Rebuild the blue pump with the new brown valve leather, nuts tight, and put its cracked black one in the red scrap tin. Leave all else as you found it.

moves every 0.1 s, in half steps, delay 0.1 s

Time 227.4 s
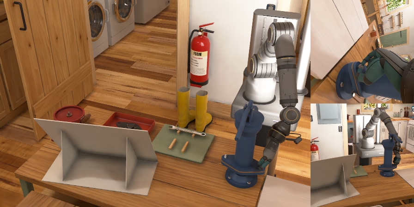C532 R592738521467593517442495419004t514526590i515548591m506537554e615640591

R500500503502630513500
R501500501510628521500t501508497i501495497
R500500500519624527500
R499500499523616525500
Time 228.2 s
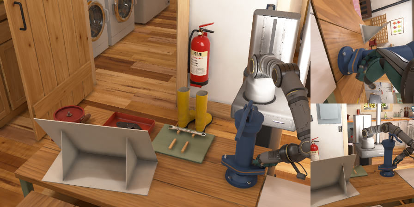C532 R593738522488585551402482507003t513528590i515549592m506538553e618670571

R496498501501506501500t501497500
R496498501501506501500i500501500
Rt501496501i500502500
Ri500503500
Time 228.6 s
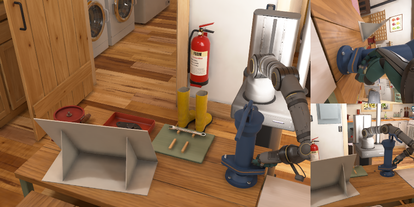C532 R593738522489584553402481511007t514525590i515551591m506538553e618673570

Rt500497501
Rt500497501i500501500
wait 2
R500500500493468493500
R501500501486438486500
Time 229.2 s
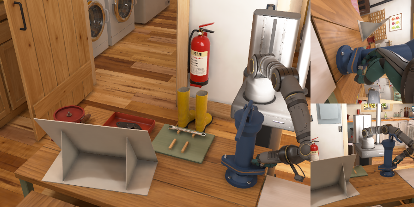C532 R593737522489584553403481512010t513522590i515553591m506538553e618674570

R501500504480406480500
R502500507480384475500t501499501
R501500504484366473500
R503500506494354477500t501500500i500501500e484380605
